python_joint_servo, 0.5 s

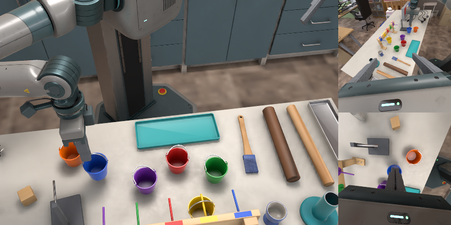R joints 75 95 -64 135 93 -96 165, 366 -493 125, 9 -6 -99, -81 57 -10, 2. L joints 87 33 -51 83 118 -87 140, 643 73 357, -6 -79 -61, -99 11 -4, 128. Torso joints 604. Camera 839 -663 881, -44 44 -79, 70 71 0
right.servo_j([1.316, 1.661, -1.109, 2.349, 1.630, -1.668, 2.874])
right.gripper.move(0.002)
left.servo_j([1.518, 0.579, -0.888, 1.447, 2.060, -1.513, 2.445])
left.gripper.move(0.128)
torso.move(0.604)

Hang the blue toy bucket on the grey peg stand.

right.servo_j([1.486, 1.899, -1.159, 2.343, 1.616, -1.641, 2.539])
right.gripper.move(0.000)
